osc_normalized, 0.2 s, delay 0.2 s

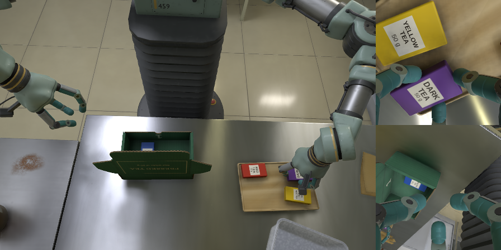R 475 -255 195, 0 42 -91, -100 0 0, 32, tips 0 -24 147, 21 12 147, -21 12 147. L 557 385 30, 0 0 -100, 6 -100 0, 42, tips 0 27 146, 27 -15 146, -26 -14 146. Base. Camera 791 48 789, -45 0 -89, -4 100 2

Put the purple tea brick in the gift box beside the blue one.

[-0.002, 0.000, 0.001, 0.000, 0.000, 0.000, 0.55, 0.000, 0.000, 0.000, 0.000, 0.000, 0.000, 0.000, 0.000, 0.000, -0.057, -0.299, 0.072, 0.000, -0.001, 0.450, 0.62, 0.000, 0.000, 0.000, 0.000, 0.000, 0.000, 0.000, 0.000, 0.000, 0.000, 0.000, 0.000]
